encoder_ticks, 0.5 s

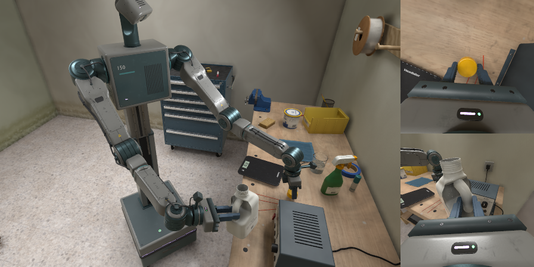R joints 49 -9 37 -104 63 -97, 814 70 1080, 32 93 -15, 94 -31 12, 23. L joints 50 15 38 3 -78 -135, 769 455 929, 13 15 -98, 82 -57 3, 46. Torso joints 910. Camera 1218 -298 1768, -72 41 -55, 50 87 0
2601,1942,2474,866,2769,947,23,2612,2218,2475,2078,1155,508,46,910

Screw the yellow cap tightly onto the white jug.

2600,1942,2476,867,2769,948,16,2574,2194,2669,2127,1001,1184,40,910
